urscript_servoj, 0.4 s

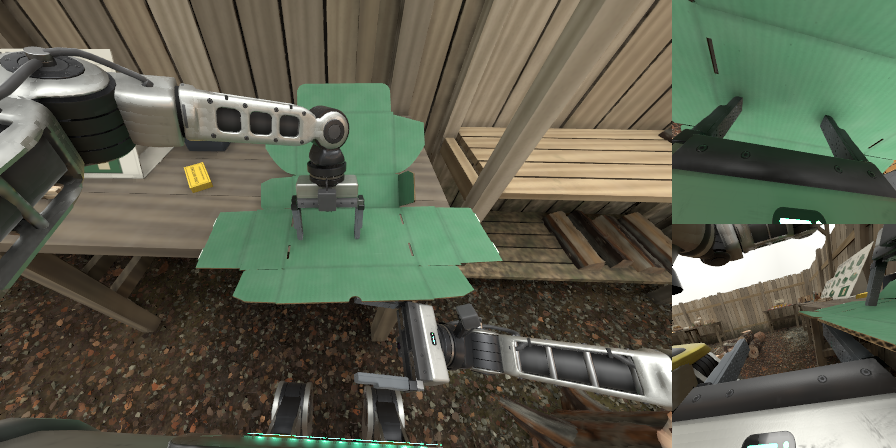R joints 33 58 -95 114 13 46 -161, 224 -34 827, 1 97 22, 100 -1 0, 104. L joints 96 15 -108 82 113 -80 66, 420 33 837, -26 -2 -96, 6 -100 0, 110. Torso joints 336. Base. Head 3 48. Camera 117 4 1207, 66 3 -75, 4 -100 0
servoj([0.5753, 1.0117, -1.6525, 1.9871, 0.2263, 0.8034, -2.8114]) # right
rq_move(15) # right
servoj([1.6730, 0.2603, -1.8881, 1.4371, 1.9648, -1.4020, 1.1465]) # left
rq_move(1) # left
set_torso([0.336])
set_base([0.000, 0.000, 0.0000])
set_head([0.0443, 0.8452])

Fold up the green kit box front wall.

servoj([0.6941, 1.0469, -1.5416, 2.1955, 0.1827, 0.4503, -2.5883]) # right
rq_move(14) # right
servoj([1.6586, 0.2564, -1.8978, 1.4360, 1.9530, -1.3829, 1.1499]) # left
rq_move(0) # left
set_base([0.000, 0.000, 0.0005])
